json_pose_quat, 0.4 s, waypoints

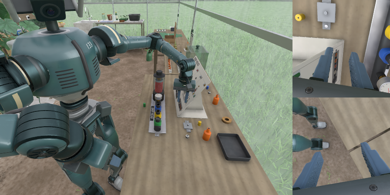R 382 -174 303, -7 43 -90, 99 16 0, 66. L 409 385 155, 0 0 -100, -95 -30 0, 29. Base. Camera 600 -317 648, -43 70 -56, 86 52 -1
{"right": {"position": [0.382, -0.174, 0.303], "rotation": [0.167, -0.632, -0.743, -0.145], "gripper": 0.066}, "left": {"position": [0.409, 0.385, 0.155], "rotation": [0.000, -0.806, 0.591, -0.002], "gripper": 0.029}, "base": [0.000, 0.000, 0.000]}

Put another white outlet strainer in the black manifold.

{"right": {"position": [0.381, -0.174, 0.303], "rotation": [0.166, -0.632, -0.743, -0.146]}, "left": {"position": [0.408, 0.385, 0.155], "rotation": [0.000, -0.806, 0.592, -0.003]}, "base": [-0.043, 0.036, -0.112]}
